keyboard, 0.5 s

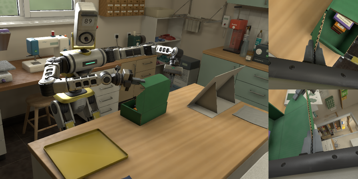R 88 512 1284, 95 13 27, 19 -97 -17, 2. L 272 583 1441, -15 89 -44, -94 0 33, 2. Base. Camera 756, 3 40 92, 100 -8 0

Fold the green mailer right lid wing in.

R> d4 r21 s9 i17 j18 z49 L> x2
